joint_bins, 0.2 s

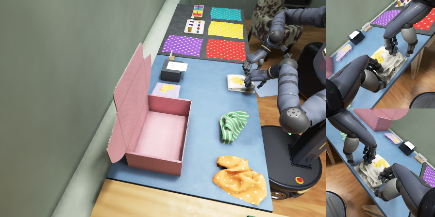R joints 54 53 -76 136 39 -66 61, 388 -87 853, -9 15 -98, 89 45 -1, 30, tips 15 24 124, 21 69 125, 4 70 125, -12 70 122, -28 72 109. L joints 62 36 -88 134 30 -79 82, 380 15 852, -7 -16 -98, -94 33 1, 30, tips 15 -24 125, 21 -69 125, 4 -69 125, -13 -70 121, -28 -72 109. Torso joints 653. Base. Camera 654 964 1588, 17 -66 -73, -97 -24 -1

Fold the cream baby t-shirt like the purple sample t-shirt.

132 126 128 129 138 120 128 82 128 128 128 128 128 128 128 128 128 128 128 128 128 128 128 130 125 130 128 139 123 128 82 128 128 128 128 128 128 128 128 128 128 128 128 128 128 128 128 128 128 128
